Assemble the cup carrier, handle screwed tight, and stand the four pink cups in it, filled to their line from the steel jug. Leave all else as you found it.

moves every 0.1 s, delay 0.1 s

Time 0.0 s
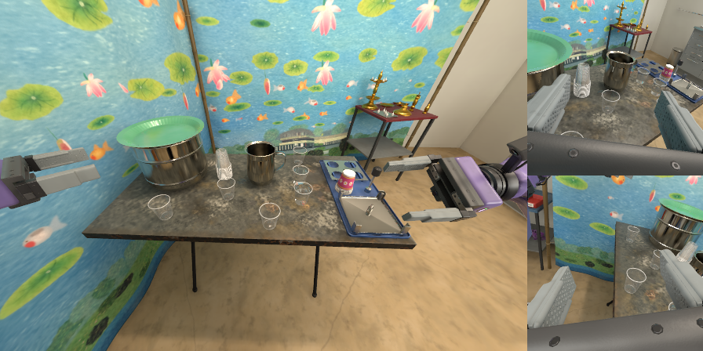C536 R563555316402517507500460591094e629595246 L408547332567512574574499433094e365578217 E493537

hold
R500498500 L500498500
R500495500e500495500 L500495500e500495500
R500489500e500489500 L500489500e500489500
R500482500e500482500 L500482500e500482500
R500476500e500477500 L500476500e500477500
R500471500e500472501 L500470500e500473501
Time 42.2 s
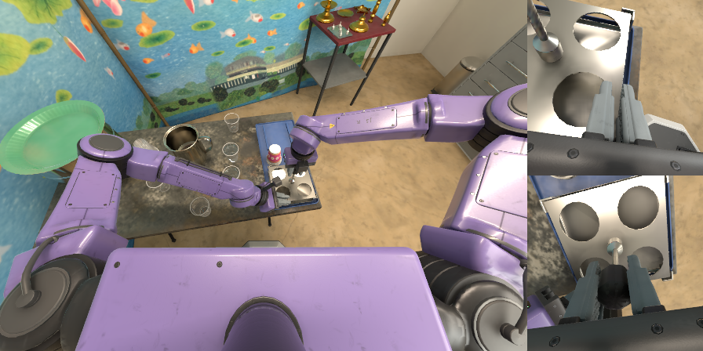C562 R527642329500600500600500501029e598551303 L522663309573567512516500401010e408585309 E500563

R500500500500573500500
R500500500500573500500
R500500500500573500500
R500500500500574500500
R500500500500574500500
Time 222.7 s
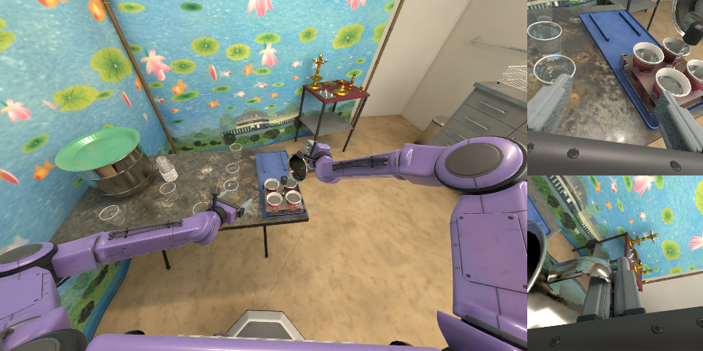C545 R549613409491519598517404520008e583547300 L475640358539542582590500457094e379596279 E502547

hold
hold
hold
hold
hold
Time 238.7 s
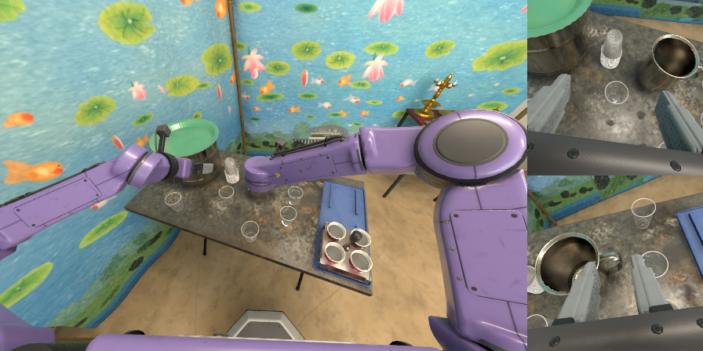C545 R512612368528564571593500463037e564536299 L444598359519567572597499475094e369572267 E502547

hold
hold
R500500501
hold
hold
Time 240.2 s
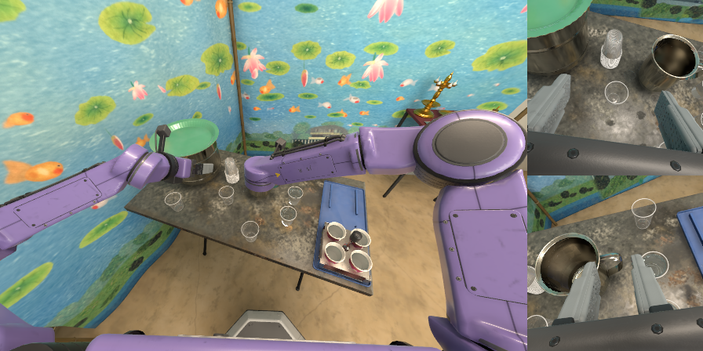C545 R512612368528564571593500463037e564536299 L444598359519567572597499475094e369572267 E502547

done
